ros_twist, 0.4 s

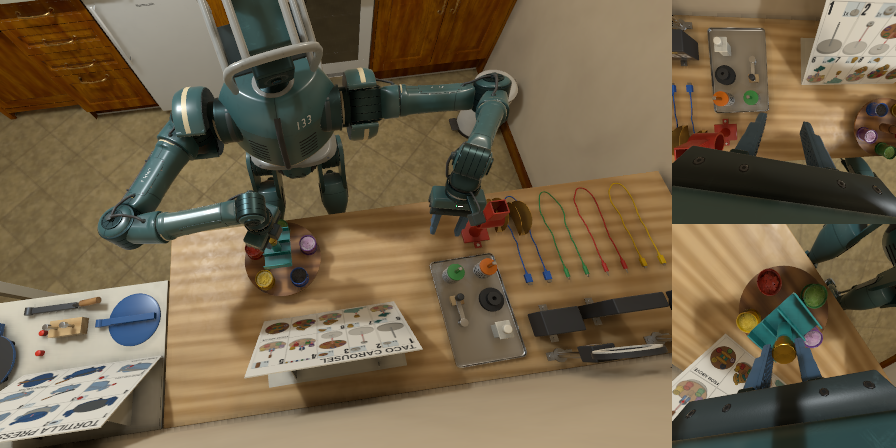R 335 -73 1034, -1 0 -100, -89 47 1, 31. L 406 370 1142, 33 -7 -94, -22 -98 0, 48. Base. Camera 660 87 1920, -36 3 -93, 12 99 -2

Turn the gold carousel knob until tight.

right_twist: {linear: {x: 0.001, y: 0.002, z: 0.000}, angular: {x: -0.01, y: 0.00, z: -2.06}}
right_gripper: {position: 0.025}
left_twist: {linear: {x: 0.000, y: 0.000, z: 0.000}, angular: {x: 0.00, y: 0.00, z: 0.00}}
left_gripper: {position: 0.048}
cmd_vel: {linear: {x: 0.000, y: 0.000}, angular: {z: 0.000}}
